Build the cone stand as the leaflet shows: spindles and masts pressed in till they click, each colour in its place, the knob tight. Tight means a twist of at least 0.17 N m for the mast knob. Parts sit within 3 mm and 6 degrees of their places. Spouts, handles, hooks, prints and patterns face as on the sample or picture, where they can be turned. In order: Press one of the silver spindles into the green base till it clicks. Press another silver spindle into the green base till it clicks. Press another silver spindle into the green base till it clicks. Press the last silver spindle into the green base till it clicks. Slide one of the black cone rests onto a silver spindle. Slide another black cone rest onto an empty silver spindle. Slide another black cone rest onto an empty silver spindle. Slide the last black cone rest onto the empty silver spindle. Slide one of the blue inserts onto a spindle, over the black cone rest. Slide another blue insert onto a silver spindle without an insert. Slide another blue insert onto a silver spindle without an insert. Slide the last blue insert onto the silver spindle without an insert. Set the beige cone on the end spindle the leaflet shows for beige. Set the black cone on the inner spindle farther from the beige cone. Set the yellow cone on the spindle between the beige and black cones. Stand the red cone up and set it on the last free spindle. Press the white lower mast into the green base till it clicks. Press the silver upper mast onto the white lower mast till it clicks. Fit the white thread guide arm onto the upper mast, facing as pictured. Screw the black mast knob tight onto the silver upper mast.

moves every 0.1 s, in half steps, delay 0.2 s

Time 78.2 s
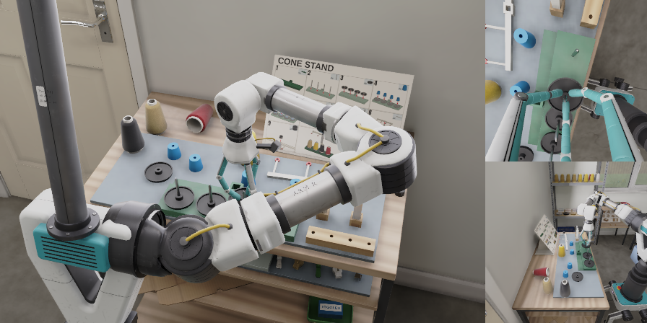C542 R492756495502600500443501418015t500486699i511507700m487507699e558673439

hold
hold
hold
R496498499
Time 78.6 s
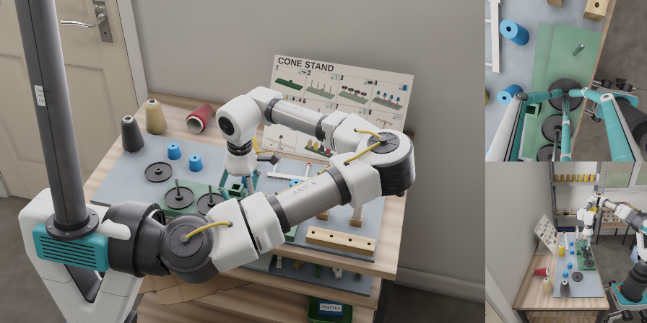C542 R492763495502600500443501418015t500486699i511507700m487507699e558675440

hold
Rt500504499i495497499m504497499
Rt500501500i499500500m500500501
Rt500499500i501500500m499501500
R499496499t500498500i501500500m499501500
